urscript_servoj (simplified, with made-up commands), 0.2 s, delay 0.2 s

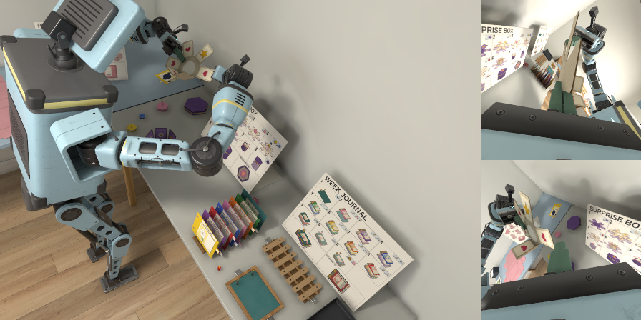R joints 107 44 -75 88 -60 62 -2, 552 -119 446, 19 77 -61, 74 -52 -42, 0. L joints 87 47 -66 92 -33 54 -22, 507 91 417, -2 -99 -16, -70 -10 71, 1. Torso joints 492. Base. Camera -120 -1046 1267, 46 49 -74, 82 -56 13
right: servoj([1.8723, 0.7744, -1.3055, 1.5418, -1.0459, 1.0908, -0.0344])
right: rq_move(255)
left: servoj([1.5137, 0.8129, -1.1457, 1.6042, -0.5678, 0.9401, -0.3763])
left: rq_move(253)
set_torso([0.492])
set_base([0.000, 0.000, 0.0000])

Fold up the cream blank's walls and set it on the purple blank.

right: servoj([1.8635, 0.7548, -1.3104, 1.5374, -1.0558, 1.0741, -0.0318])
left: servoj([1.5121, 0.8147, -1.1455, 1.6051, -0.5652, 0.9383, -0.3741])
left: rq_move(254)
set_base([0.000, 0.000, -0.0001])
